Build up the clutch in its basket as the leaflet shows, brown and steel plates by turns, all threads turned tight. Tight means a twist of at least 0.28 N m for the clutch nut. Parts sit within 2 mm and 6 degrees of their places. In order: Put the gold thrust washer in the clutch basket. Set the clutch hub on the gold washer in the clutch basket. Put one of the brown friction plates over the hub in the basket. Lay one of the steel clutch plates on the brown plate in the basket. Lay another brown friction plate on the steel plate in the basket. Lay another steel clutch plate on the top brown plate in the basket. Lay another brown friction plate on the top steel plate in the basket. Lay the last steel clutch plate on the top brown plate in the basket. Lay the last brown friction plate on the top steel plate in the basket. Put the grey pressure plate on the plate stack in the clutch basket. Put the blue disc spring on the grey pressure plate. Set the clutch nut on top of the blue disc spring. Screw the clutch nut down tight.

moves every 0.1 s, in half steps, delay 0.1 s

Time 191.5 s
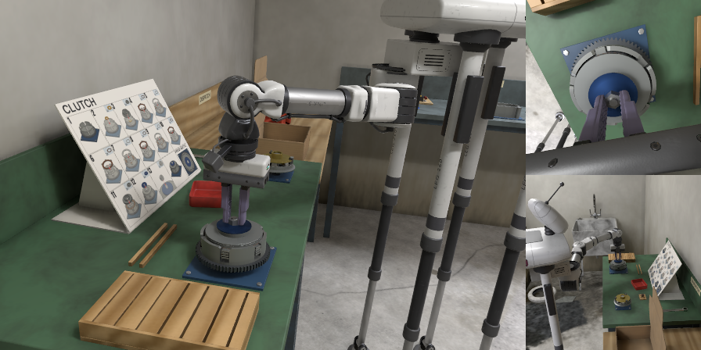C521 R491593433500600500405500533018e572541475

R500500500498612502500
R500500500498612502500
R500500500500610502500
R500500500500608502500
R498500502500596502500
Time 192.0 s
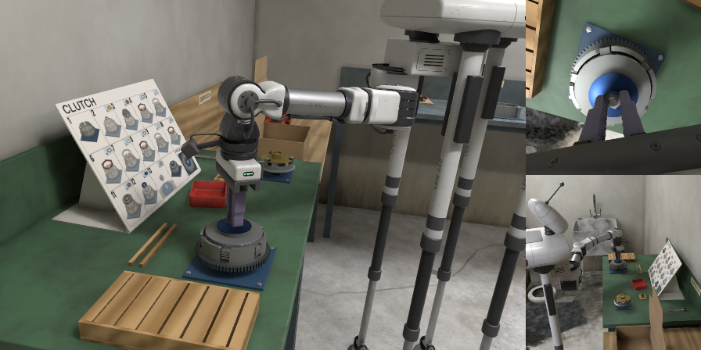C521 R491593433500600500472500596018e572542475

R498500502500582502500
R498500502500574502500
R500500502498568502500
R500500502500546502500
R500500502500520500500
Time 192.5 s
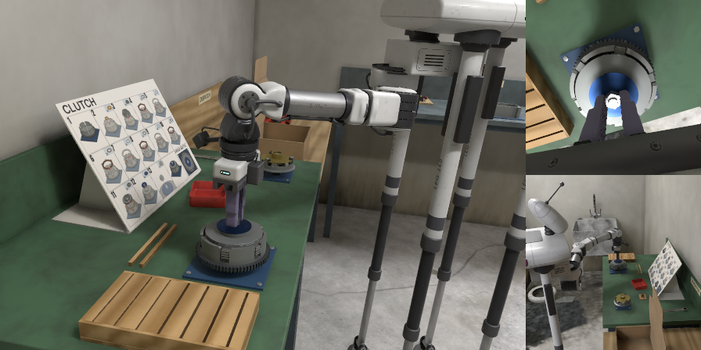C521 R491593433500600500538500593018e572543475

hold
hold
R500500502500522500500
R500500502500542500500
R500500502500554500500
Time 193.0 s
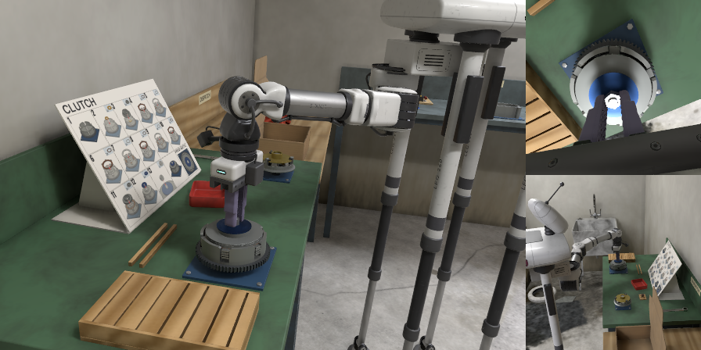C521 R491593433500600500550500587018e573543475

R500500502500556500500
R500500504500556500500
R500500504500556500500
R500500504500558500500
R500500504500554500500
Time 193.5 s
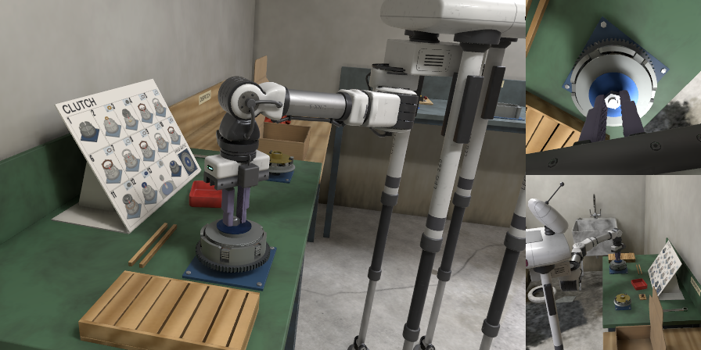C521 R491593433500600500584500555018e572543475

R500500504500536500500
hold
hold
hold
R500500504500522500500
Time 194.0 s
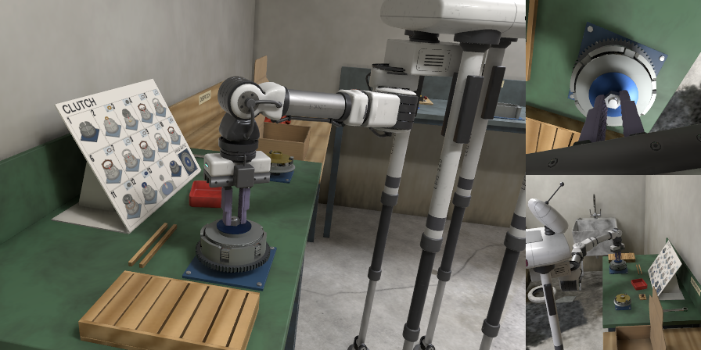C521 R491593433500600500593500537018e572543475

R500500504500540500500
R500500504500534500500
hold
hold
hold
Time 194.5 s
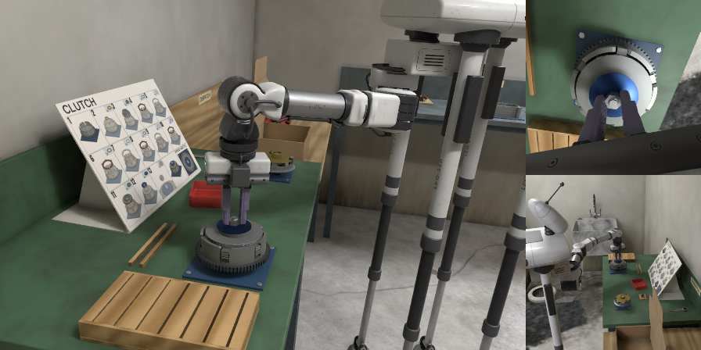C521 R491593433500600500598500519019e572543475

R500500502500502500510
hold
hold
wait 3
R502490500502500500504
R502472500
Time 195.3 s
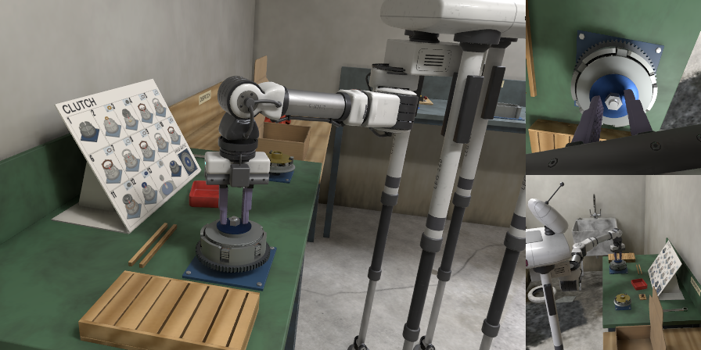C521 R491593434500600500598500519029e572543475

R504448504500500500507
R509424513
R523414525
R534416538
R536432542
